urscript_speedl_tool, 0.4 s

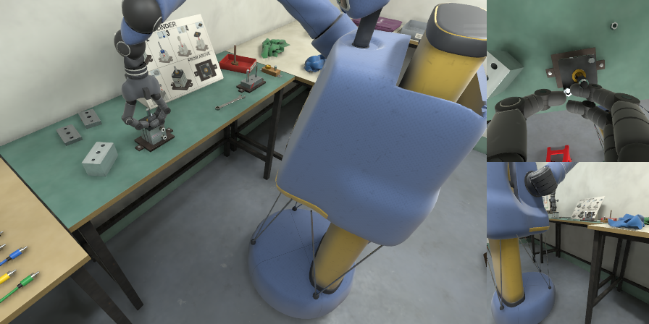R -290 529 716, -1 100 0, 77 1 63, 2, tips 0 -14 158, 15 13 160, -15 8 159. Base. Camera 1420, 3 69 72, 100 -4 0

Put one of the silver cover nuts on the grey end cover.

speedl(in_tool([0.004, -0.014, 0.000, -0.01, -0.01, 1.71]), a=5)
rq_move(255)
set_thumb([0.000, 0.005, -0.003])
set_index([0.000, -0.007, -0.003])
set_middle([0.000, -0.005, -0.003])
set_base([0.000, 0.000, 0.000])
